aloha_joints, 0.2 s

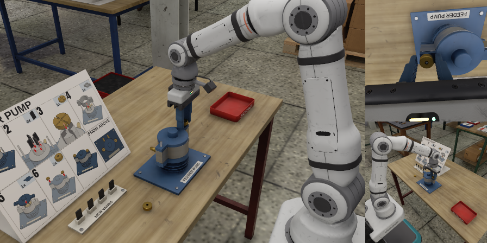R joints 16 13 109 0 58 168, 502 -127 135, 0 0 -100, 7 100 0, 33. Torso joints 414. Camera 113 694 725, 36 -76 -55, -90 -44 0
[0.279, 0.228, 1.909, -0.003, 1.005, 2.938, 0.30, 0.414]

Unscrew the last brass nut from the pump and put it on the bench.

[0.279, 0.228, 1.908, -0.004, 1.005, 2.938, 0.00, 0.414]
